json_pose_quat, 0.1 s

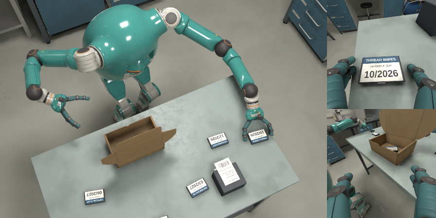R 215 -394 972, 67 58 -47, 62 -78 -7, 126, tips 0 -75 146, 12 74 147, -12 74 147. L 798 255 869, 74 -27 -62, -40 -91 -9, 116, tips 0 68 145, 12 -66 147, -12 -66 147. Base. Camera 1065 -563 2620, -34 27 -90, 60 80 1
{"right": {"position": [0.215, -0.394, 0.972], "rotation": [0.198, -0.814, -0.268, -0.476], "gripper": 0.126, "thumb": [0.000, -0.075, 0.146], "index": [0.012, 0.074, 0.147], "middle": [-0.012, 0.074, 0.147]}, "left": {"position": [0.798, 0.255, 0.869], "rotation": [0.052, 0.877, -0.205, 0.432], "gripper": 0.116, "thumb": [0.000, 0.068, 0.145], "index": [0.012, -0.066, 0.147], "middle": [-0.012, -0.066, 0.147]}, "base": [0.000, 0.000, 0.000]}

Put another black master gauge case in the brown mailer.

{"right": {"position": [0.216, -0.394, 0.972]}, "left": {"rotation": [0.051, 0.876, -0.207, 0.432], "gripper": 0.110, "thumb": [0.000, 0.067, 0.146], "index": [0.012, -0.067, 0.147], "middle": [-0.012, -0.054, 0.149]}}
